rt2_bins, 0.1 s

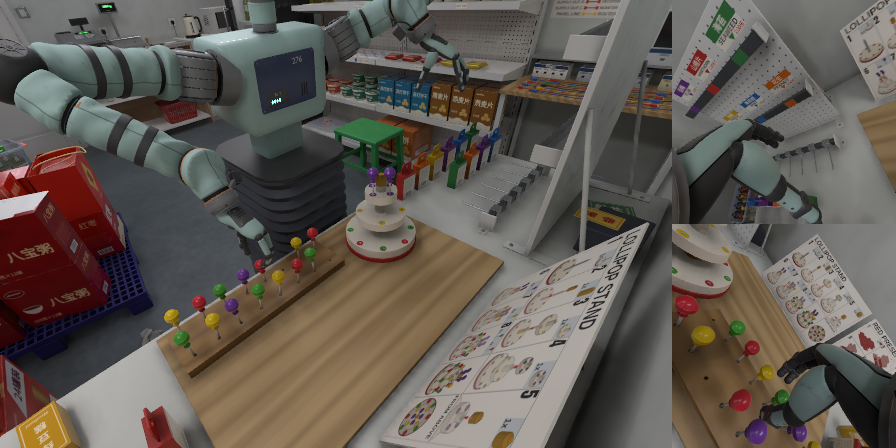R 354 -330 139, -3 -6 -100, 97 23 -5, 40, tips 12 12 105, 18 65 106, 3 66 105. L 420 201 357, 0 0 -100, -87 -50 0, 81, tips 13 10 103, 18 -89 104, 3 -90 105. Base. Camera 838 -525 577, -60 52 -61, 69 72 -7

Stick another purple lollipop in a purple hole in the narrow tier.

0 123 120 123 128 128 128 127 128 128 128 128 128 128 128 128 128 128 128 128 128 128 128 0 128 128 128 128 128 128 128 128 128 128 128 128
